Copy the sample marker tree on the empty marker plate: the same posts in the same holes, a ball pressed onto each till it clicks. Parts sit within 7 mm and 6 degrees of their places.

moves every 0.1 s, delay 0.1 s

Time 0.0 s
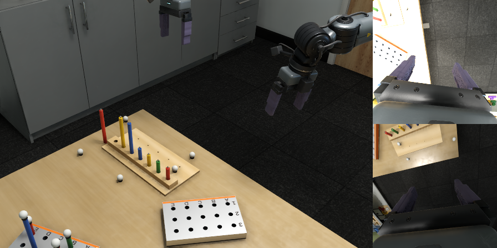C536 R493634547499599489434508574094e579587576 L570656480484599505588512547094e665587501

hold
B500500504
B500499513
B499498526
B499497540
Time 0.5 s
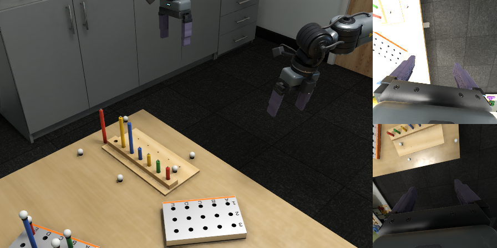C536 R492634543499599489432508573094e578587576 L572656479484599505586512549094e666587502

B499495551
B499495559
B498495566
B498494571
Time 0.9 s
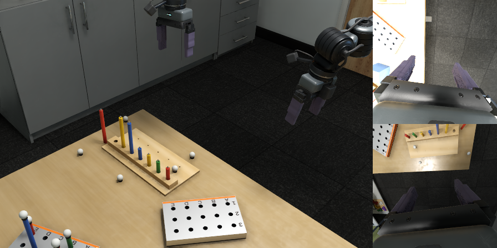C536 R495634517501599489419508558094e572587565 L585656469483599502575512565094e673587510

B498493573
B498494572
B499495569
B499495563
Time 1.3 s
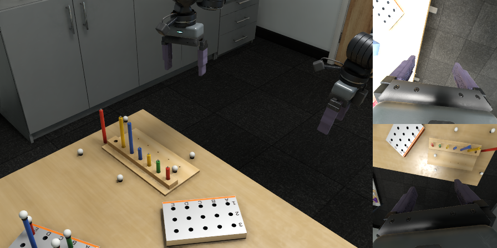C536 R502634491504599490409507541094e569587555 L601656462483599498561512578094e678587519

B499495556
B499496546
B499497535
B499498522
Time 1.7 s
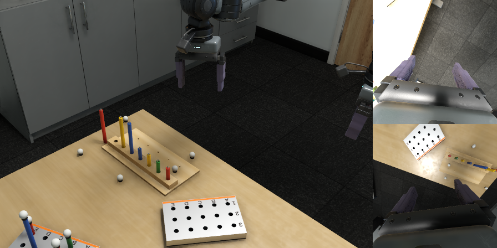C536 R513634470505599491403507524094e568587543 L615656458484599495546512588094e682587529

B500499509
hold
hold
hold
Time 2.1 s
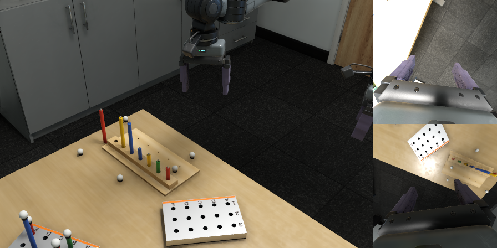C536 R514634468505599491403508523094e568587542 L616656458484599495545512589094e682587530

hold
hold
R498498500499486502466
R496496501498472504500
R495495501498467505500
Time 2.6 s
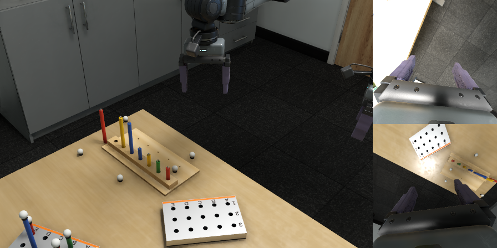C536 R513633468505599490400505502094e568587542 L616656458484599495545512589094e682587530

R495495500498466506500
R495495500498465506500
R495495501499464506500
R495494501500463507500
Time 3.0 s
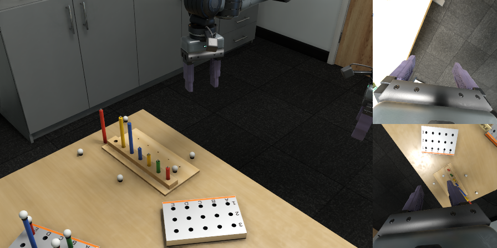C536 R511631468501599489411496455060e569587543 L616656458484599495545512589094e682587530

R495494500500463508500
R494494500500462509500
R494494500501462510500
R494493501503461510500
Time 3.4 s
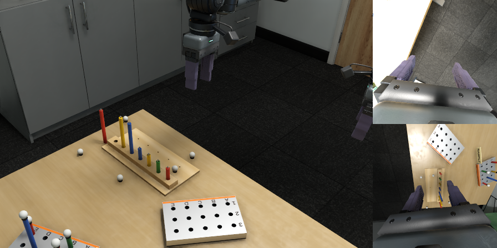C536 R509628468493599489459487410060e567587545 L616656458484599495545512589094e682587530

R494493501503461511500
R494493499503461512500
R495494499505460512500
R494493500506460513500
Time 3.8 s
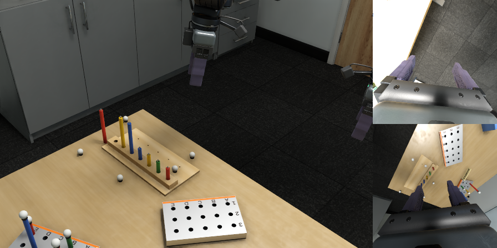C536 R506625468483598488513490401060e565587549 L616656458484599495545512589094e682587530

R494492499506461514500
R495493499507461514500
R495493499507460514500
R495492499508461515500
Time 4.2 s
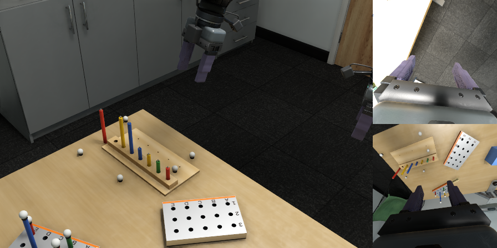C536 R504622468471594484569509428060e557586555 L616656458484599495545512589094e682587530

R495492498509462516500e463490517
R495492498509462517500e454484518
R494492498509462517500e447477520
R495492498510463518500e441468518
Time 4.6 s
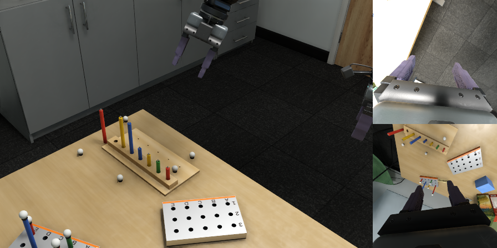C536 R502618467458587474591541489060e535578566 L616656458484599495545512589094e682587530

R496491497511463519500e436456513
R497492497512464519500e436446505
R498493497512465519500e440439497
R498493497512466519500
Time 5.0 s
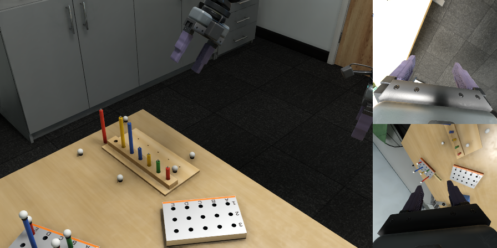C536 R500614466450579464564562545060e506555569 L616656458484599495545512589094e682587530

R498492497512467520500
R498492498513468520500
R498493499514468520500
R499494498513469520500
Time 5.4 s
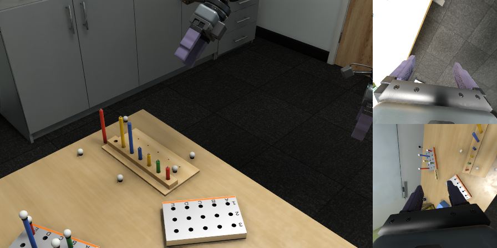C536 R499611465448571453512560579060e493533564 L616656458484599495545512588094e682587530

R499493498513470521500
R499493498514472521500
R500494498514473521500
R501494498513473521500
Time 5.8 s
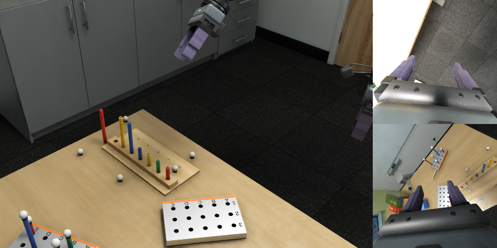C536 R499608464448566445459538583060e490525562 L616656458484599495545512589094e682587530

R500494499513474521500
R500495499513476521500
R500495498512479519500
R500497499508487511500
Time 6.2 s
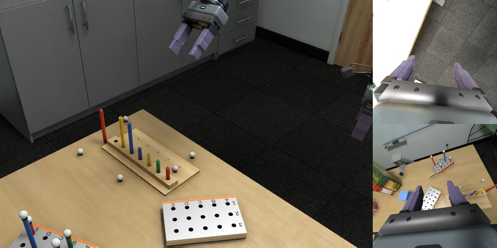C536 R499606464450562439425504566060e489522563 L616656458484599495545512589094e682587530

hold
hold
hold
R500501500 L500501500
R500504500e500505500 L500504500e500504500
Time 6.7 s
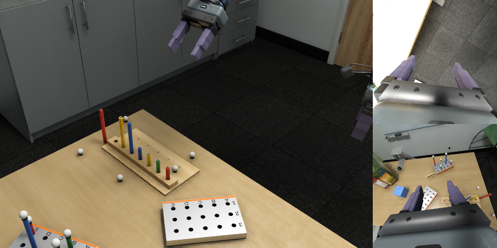C536 R499606464451562439422500563060e489521563 L616656458484599495545512589094e682587530

R500509500e500510500 L500508500e500509500
R500513500e500514500 L500512500e500513500
R500516500e500517500 L500516500e500516500
R500520500e500520500 L500520500e500519500
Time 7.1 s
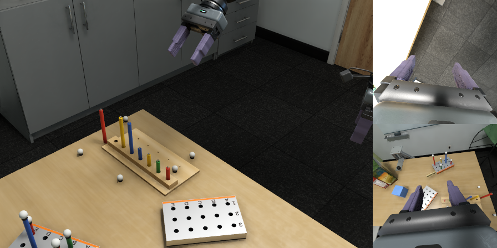C536 R499610464451562439422500563060e489527563 L616661458484599495545512589094e682592530

R500523500e501523500 L500523500e500520500
R500524500e501524499 L500525500e499520499
R500522500e500522499 L500522500e500520500
R500520500e500521500 L500520500e500520500
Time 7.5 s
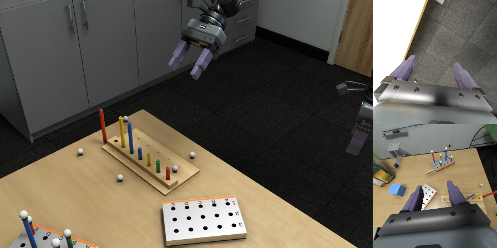C536 R499621464451562439422500563060e490538562 L616671458484599495545512589094e682601529

R500520501e500520500 L500520500e500520500
R500521500e500521500 L500521500e500520500
R500519499e500520500 L500519500e500520500
R501519500e500520500 L500519500e500520500
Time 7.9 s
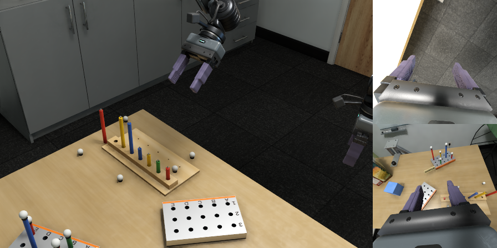C536 R499630464451562439422500563060e490547563 L616680458484599495545512589094e682610529

R500519500e500519500 L500519500e500520500
R500520500e500520499 L500521500e500520500
R500519500e500520499 L500520500e500520500
R500519500e500519500 L500519500e500520500
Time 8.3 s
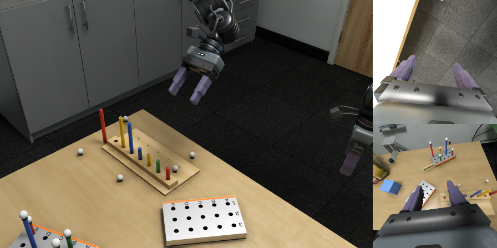C536 R499638464451562439422500563060e490554563 L616688458484599495545512589094e682617529

R500520500e500520500 L500520500e500520500
R500520500e500520500 L500520500e500520500
R500520500e500520500 L500519500e500520500
R500521500e500521500 L500520500e500520500
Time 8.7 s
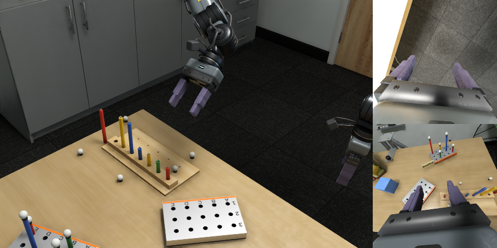C536 R499648464451562439422500563060e490565563 L616698458484599495545512589094e682628529

R500520500e500520500 L500520500e500520500
R500519501e500519500 L500519500e500520500
R500519500e500519500 L500519500e500520500
R500520500e500521500 L500521501e500520500
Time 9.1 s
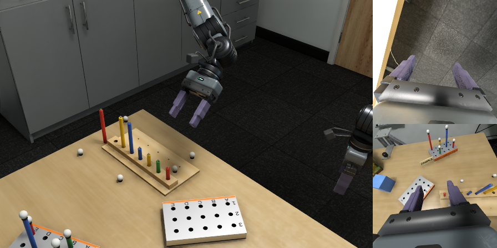C536 R499656464451562439422500563060e490571563 L616706458484599495545512589094e682635529

R500519500e500520500 L500520500e500520500
R500520500e500520499 L500520500e500520500
R500520500e500521499 L500520500e500520500
R500519500e500520500 L500519500e500520500
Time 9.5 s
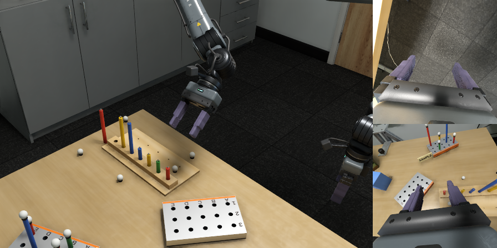C536 R499665464451562439422500563060e490580563 L616715458484599495545512589094e682644529

R500519500e500519500 L500518500e500520500
R500517500e499517500 L500517500e500520501
R500513500e499514500 L500514500e501519501
R500509500e499510500 L500509500e501513500
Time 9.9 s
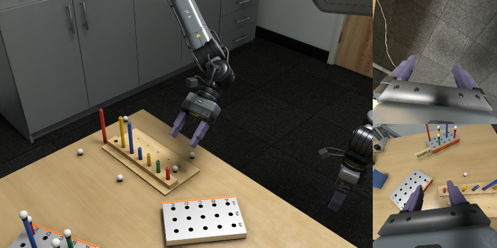C536 R499673464451562439422500563060e490589563 L616723458484599495545512589094e682653530

R499505500 L500504500e500506500
hold
R500501500 L500501500
hold
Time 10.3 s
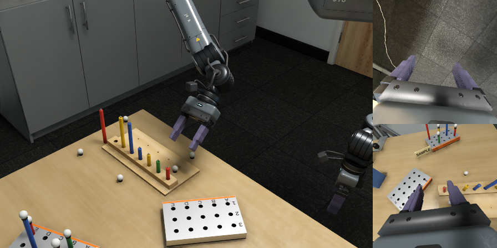C536 R499675464451562439422500563060e489591563 L616726458484599495545512589094e682657530

hold
hold
R494494505500500500470
R486489511500501500500
R474491519500503500500
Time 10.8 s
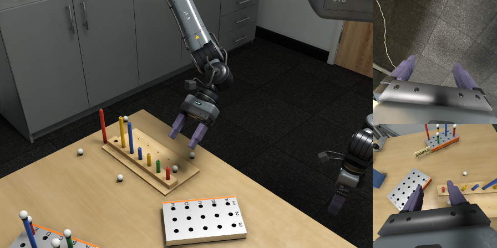C536 R497674465450562439422500563060e489589563 L616726458484599495545512589094e682657530

R464496526501505500500
R460499530501506500500
R460501530501507499500
R460503530501507499500
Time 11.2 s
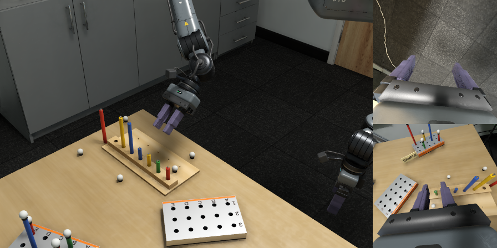C536 R482672477446562444428500569030e488574566 L616726458484599495545512589094e682657530

R460503530501507500500
R463506527500506500500
R467509522500505499500
R478511513501503499500
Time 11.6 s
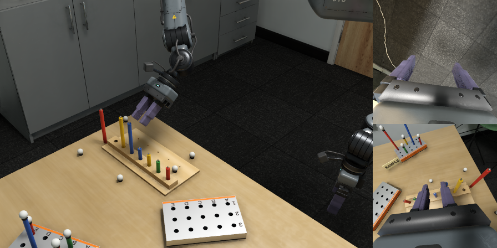C536 R465674490442564450435500576030e488565567 L616726458484599495545512589094e682657530

R489511505
R497508501500501500500
hold
hold
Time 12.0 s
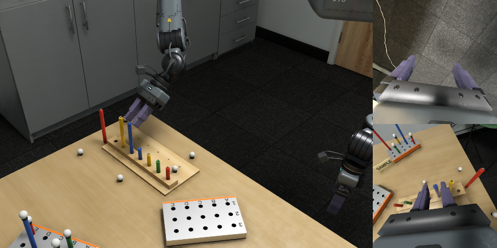C536 R460678492441564451437500577030e488566567 L616726458484599495545512589094e682657530

R500500500
R500502500
R497512498
R494523497
R495524497
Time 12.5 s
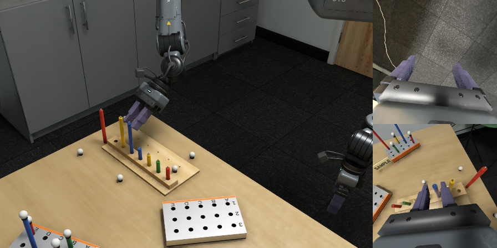C536 R459682492441564451437500577030e488569567 L616726458484599495545512589094e682657530

R496519497
R497510498
hold
R500500500
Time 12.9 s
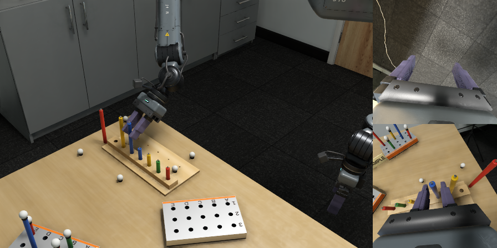C536 R458688491441564451437500577030e488578567 L616726458484599495545512589094e682657530

R500500500500500500470
hold
R500500500
hold
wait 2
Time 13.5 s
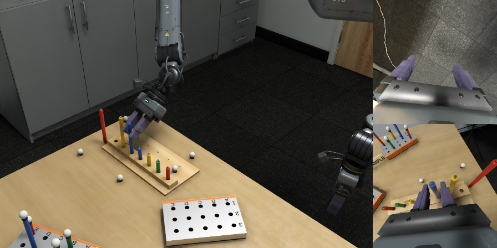C536 R458688491441564451437500577022e488578567 L616726458484599495545512589094e682657530

hold
hold
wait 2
R500489500
R501475500
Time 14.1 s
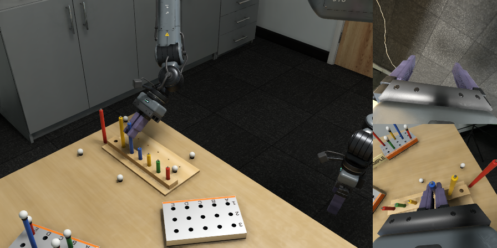C536 R458688491441564451437500577011e488576567 L616726458484599495545512589094e682657530

R502463496500499500500
R506458490500498500500
R515465478501497500500
R524478466500497500500
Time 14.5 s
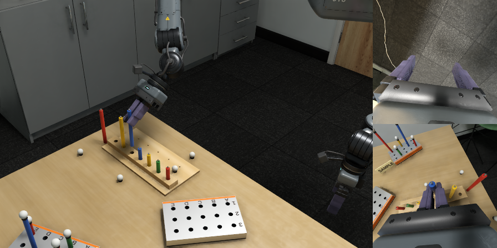C536 R460671488442564450435500576011e488562567 L616726458484599495545512589094e682657530

R529493459500496500500
R530502457500496500500
R530506457500496500500
R529507458500496500500
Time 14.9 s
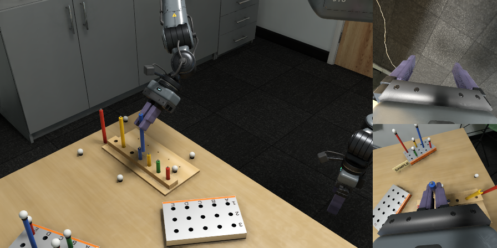C536 R471669472444564447431500573011e488572566 L616726458484599495545512589094e682657530

R530507458500495500500
R530506457500495500500
R530506457499496500500
R530507458499496500500e512538473
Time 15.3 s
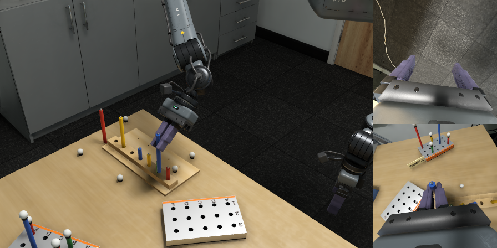C536 R484672452448564444426500567011e489593559 L616726458484599495545512589094e682657530

R530507458500496500500
R529507458500496500500
R527511462500496500500
R523514468500497500500
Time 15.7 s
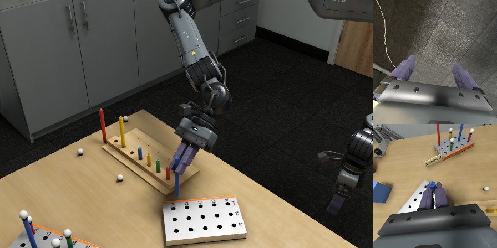C536 R498676431452564440422500562011e498612543 L616726458484599495545512588094e682657530

R514516480
R505514492499499500500
R501509500
hold
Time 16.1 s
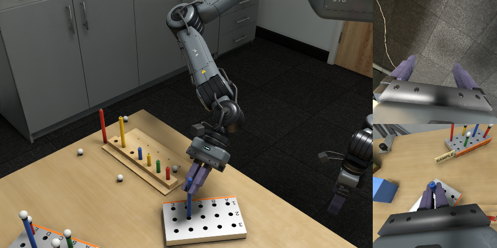C536 R504682423453564439420500560011e501616537 L616726458484599495545512589094e682657530

hold
hold
R499501500
R499503501
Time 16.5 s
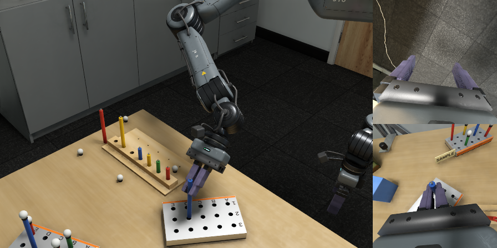C536 R504682423454564439420500560011e501616538 L616726458484599495545512589094e682657530

R500504501
R500504500
R500505500
R501505500
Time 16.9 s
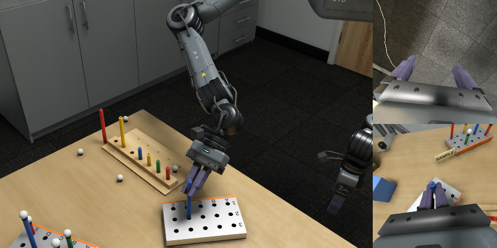C536 R503684424453564439420500560011e501617537 L616726458484599495545512589094e682657530

hold
R500501500
hold
hold
R500505500
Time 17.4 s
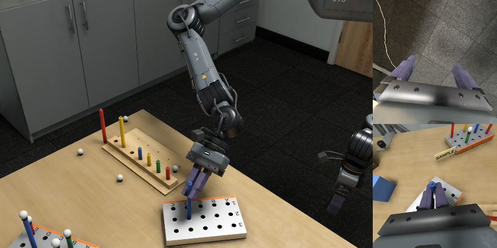C536 R504685424453564439420500560011e502617537 L616726458484599495545512589094e682657530

R499509499
R499509499
R500505500500500500512
R500502500
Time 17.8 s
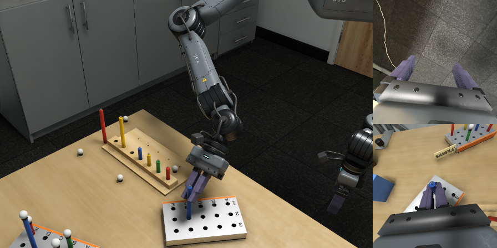C536 R503688423454564439420500560011e502618536 L616726458484599495545512589094e682657530

hold
hold
hold
hold
R500488501500501500513
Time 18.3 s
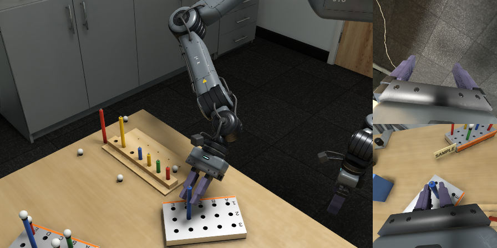C536 R503689423454564439420500560023e503618536 L616726458484599495545512589094e682657530

R499474502
R497462507500503500500
R496455514500504500500
R494460526500505500500
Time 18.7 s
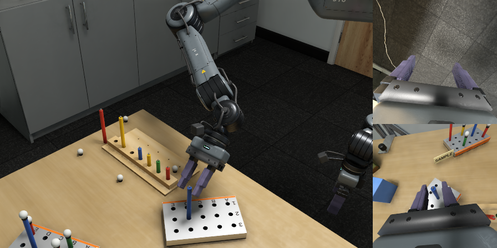C536 R503679425452564440422500562036e500615539 L616726458484599495545512589094e682657530

R490471538501505500500
R488487547501505500500
R487500551500506500500
R487507553500506500500
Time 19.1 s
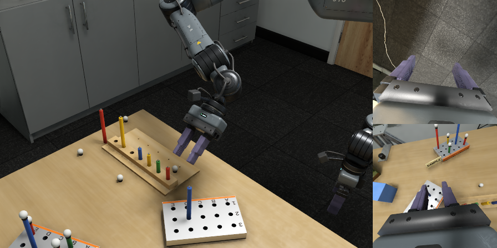C536 R499666444447564444427500569036e493603554 L616726458484599495545512589094e682657530

R487508553500506500500
R486508552500506500500
R485509552500506500500
R484509551501506500500
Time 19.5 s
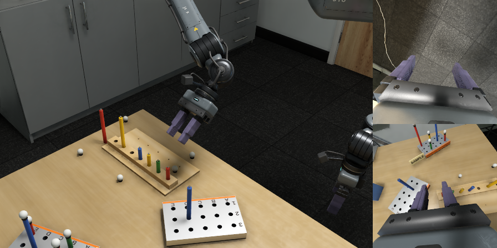C536 R493669467442564449434500575036e488584564 L616726458484599495545512589094e682657530

R483508551501506500500
R481508550500506500500
R479509549500506500500
R477509549500506500500
